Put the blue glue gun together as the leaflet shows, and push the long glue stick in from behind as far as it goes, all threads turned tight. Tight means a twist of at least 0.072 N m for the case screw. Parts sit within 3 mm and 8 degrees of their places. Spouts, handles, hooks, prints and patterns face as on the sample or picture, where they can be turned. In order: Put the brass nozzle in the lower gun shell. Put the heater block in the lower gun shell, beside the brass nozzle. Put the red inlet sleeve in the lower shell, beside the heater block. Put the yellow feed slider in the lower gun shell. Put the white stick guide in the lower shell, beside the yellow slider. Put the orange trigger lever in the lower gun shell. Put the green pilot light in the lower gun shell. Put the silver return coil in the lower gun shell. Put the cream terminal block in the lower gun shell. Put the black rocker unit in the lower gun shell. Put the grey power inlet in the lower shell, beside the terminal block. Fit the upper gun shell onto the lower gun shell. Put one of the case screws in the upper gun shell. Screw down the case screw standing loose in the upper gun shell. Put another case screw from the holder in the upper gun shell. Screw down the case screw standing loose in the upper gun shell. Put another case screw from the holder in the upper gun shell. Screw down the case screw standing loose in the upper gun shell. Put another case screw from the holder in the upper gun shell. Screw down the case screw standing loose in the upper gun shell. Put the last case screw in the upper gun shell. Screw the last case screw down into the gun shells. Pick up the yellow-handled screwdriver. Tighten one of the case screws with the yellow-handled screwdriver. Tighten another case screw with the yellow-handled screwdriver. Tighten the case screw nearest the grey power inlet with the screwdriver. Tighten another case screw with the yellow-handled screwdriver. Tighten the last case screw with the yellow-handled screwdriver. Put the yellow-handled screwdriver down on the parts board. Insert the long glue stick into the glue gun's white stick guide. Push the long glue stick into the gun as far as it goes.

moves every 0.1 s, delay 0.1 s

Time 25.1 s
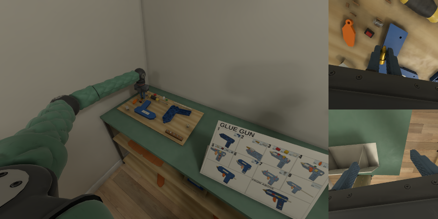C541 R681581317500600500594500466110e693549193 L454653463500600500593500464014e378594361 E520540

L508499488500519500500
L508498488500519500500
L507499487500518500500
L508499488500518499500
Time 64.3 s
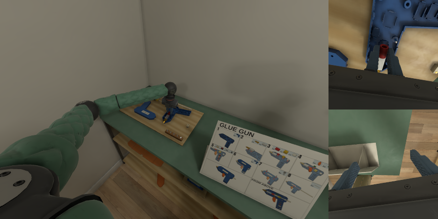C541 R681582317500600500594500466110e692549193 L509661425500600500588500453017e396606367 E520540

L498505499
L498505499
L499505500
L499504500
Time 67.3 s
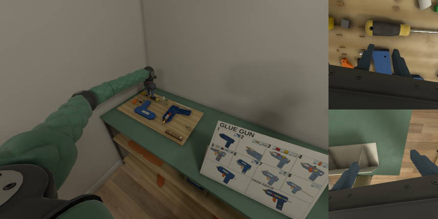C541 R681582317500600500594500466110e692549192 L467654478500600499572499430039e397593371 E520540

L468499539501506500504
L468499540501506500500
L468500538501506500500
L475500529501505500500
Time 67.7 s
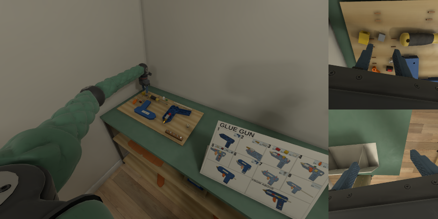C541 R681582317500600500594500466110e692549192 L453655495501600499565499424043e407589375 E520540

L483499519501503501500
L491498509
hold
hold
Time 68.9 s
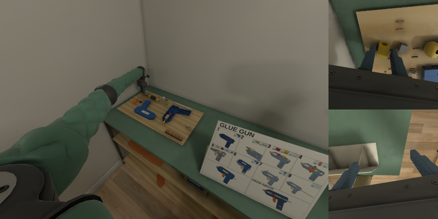C541 R681582317500600500594500466110e692549192 L447665502500600500561500421031e422589379 E520540

hold
hold
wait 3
L499498496
hold
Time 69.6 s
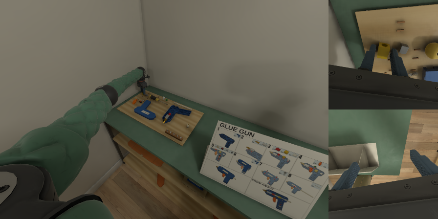C541 R681582317500600500594500466110e692549192 L447665502500600500561500421031e423590379 E520540

hold
hold
hold
L499498498500500499486
hold
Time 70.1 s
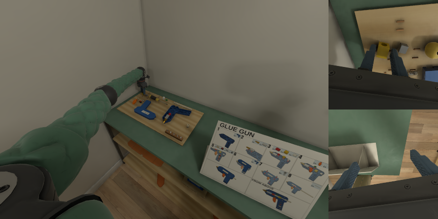C541 R681582317500600500594500466110e692549192 L447665502500600500561500421031e422590379 E520540

hold
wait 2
L499499497500500500494
hold
hold
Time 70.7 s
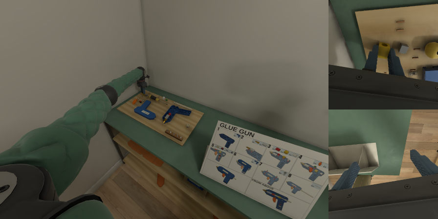C541 R681582317500600500594500466110e692549192 L447665502500600500561500421021e422590379 E520540

L499488497
L500478496
L506469492500499500500e496489501
L514469484500497500500e489492500
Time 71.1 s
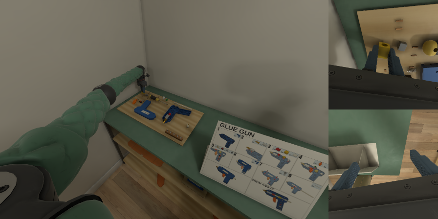C541 R681582317500600500594500466110e692549192 L447661502500600500561500421021e419588378 E520540

L524478475500495500500e485501495
L533492466500494499500e486509494
L537501463500494499500
L537500464499494499500
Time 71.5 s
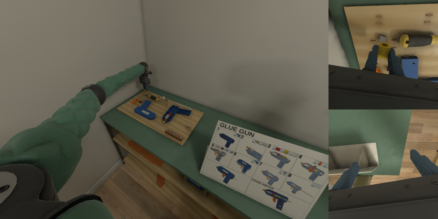C541 R681581317500600500594500466110e692549192 L457653493499600501566501425021e407588376 E520540

L538501462499493500500
L538499463499493500500
L536500463499493499500e504509499
L537499463500493499500e505508499
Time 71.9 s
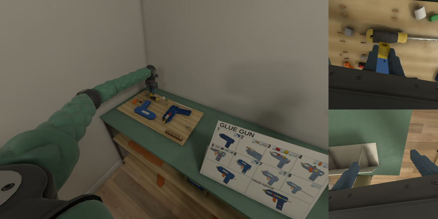C541 R681582317500600500594500466110e692549192 L474653477499600500573501432021e401593373 E520540

L536499463500494500500e508509500
L538500462500494500500e512510501
L537500463499493499500
L538499463499493499500
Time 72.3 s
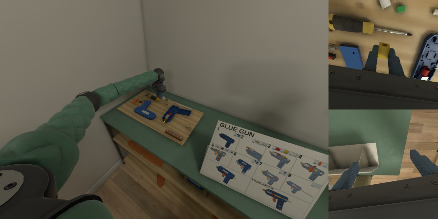C541 R681582317500600500594500466110e692549192 L490653462499600501579501439021e400596372 E520540

L536499464500494500500
L536500464500494500500
L535500465500494500500e519509503
L532501468499494500500e520508503
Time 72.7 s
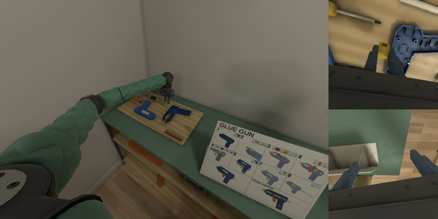C541 R681582317500600500594500466110e692549192 L506653447500600501585501447021e404600371 E520540

L521507479499496499500e516509501
L509513490
L501513497
L499508499
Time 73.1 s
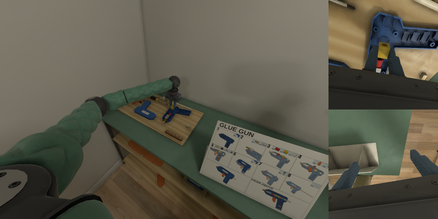C541 R681582317500600500594500466110e692549193 L516657438500600500588500452021e407603371 E520540

hold
hold
hold
hold
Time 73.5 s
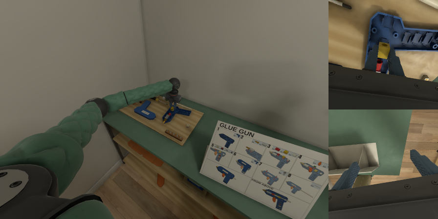C541 R681582317500600500594500466110e692549193 L516659437500600500588500452021e408604371 E520540

L498499500
hold
hold
hold
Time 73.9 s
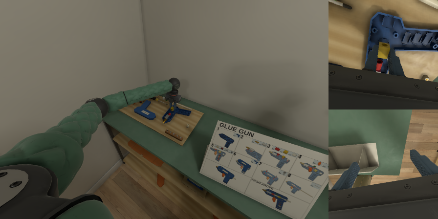C541 R681582317500600500594500466110e692549193 L516659437500600500588500452021e408604371 E520540

L499500500
L499502500
L499504499500499500500
L498504499
L498504500
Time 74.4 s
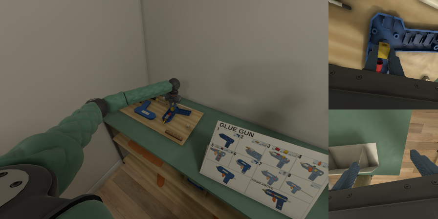C541 R681582317500600500594500466110e692549193 L516661438500600500588500453021e408605371 E520540

L498505500
L499505499
L499505499
L499499499
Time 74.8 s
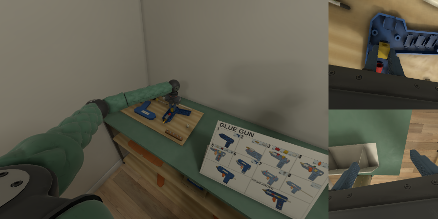C541 R681582317500600500594500466110e692549193 L516663438500600500588500453021e408606370 E520540

hold
hold
hold
hold
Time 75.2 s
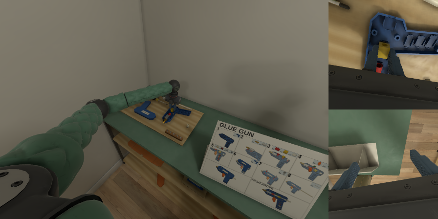C541 R681582317500600500594500466110e692549193 L516663438500600500588500453021e408606370 E520540

hold
L499499499
L500499498
L500499499
hold
L499498501
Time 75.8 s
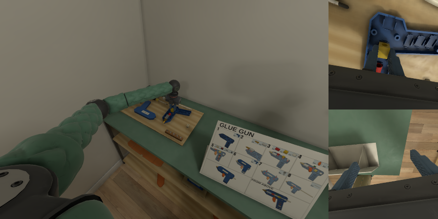C541 R681582317500600500594500466110e692549193 L516663437500600500588500453021e408606370 E520540

L498498500
hold
L497499499
L498499498
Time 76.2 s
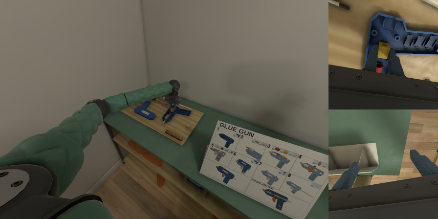C541 R681582317500600500594500466110e692549193 L516663438500600500588500453021e408606370 E520540

hold
L500499499
hold
L500499499
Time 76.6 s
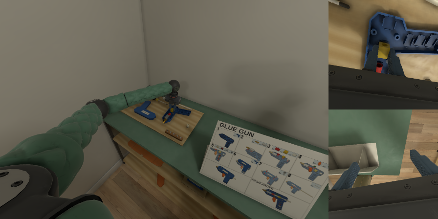C541 R681582317500600500594500466110e692549193 L516663437500600500588500453021e408606370 E520540

hold
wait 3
L499501500
L499502500
hold
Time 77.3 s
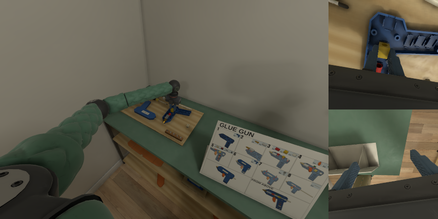C541 R681582317500600500594500466110e692549193 L516664437500600500588500453021e408606370 E520540

hold
hold
L498499499500500500510
L498499499500500500507
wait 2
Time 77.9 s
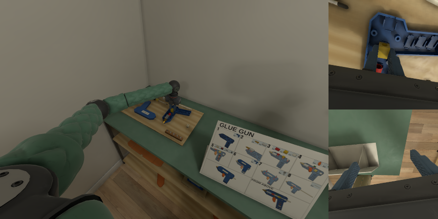C541 R681582317500600500594500466110e692549193 L516664437500600500588500453022e408607370 E520540

hold
hold
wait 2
L499490499
L499480501
